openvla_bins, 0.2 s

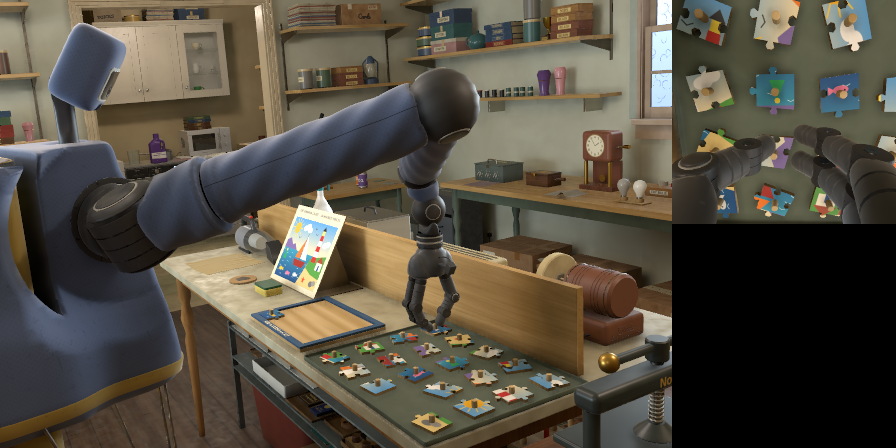R 226 224 1608, 6 98 20, -90 15 -41, 17, tips 0 -20 177, 15 19 178, -15 19 178. Base. Camera 656, -8 -98 -20

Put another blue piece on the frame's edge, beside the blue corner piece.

146 146 116 128 128 129 29 128 128 128 128 128 128 128 128 128 128 128 128
